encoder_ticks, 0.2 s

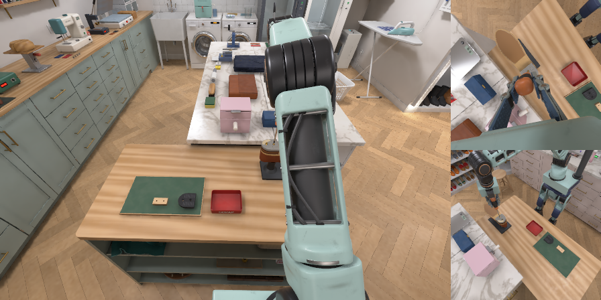R joints -10 43 -21 58 4 81 108, 642 -61 343, -2 -19 -98, -91 41 -6, 31. Torso joints 445. Base. Camera 3 136 765, 72 1 -70, 2 -100 0
1937,2543,1806,2704,2091,2970,3278,31,445,0,0,2048

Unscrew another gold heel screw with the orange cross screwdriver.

1952,2599,1769,2607,2150,3060,3502,0,445,0,0,2048
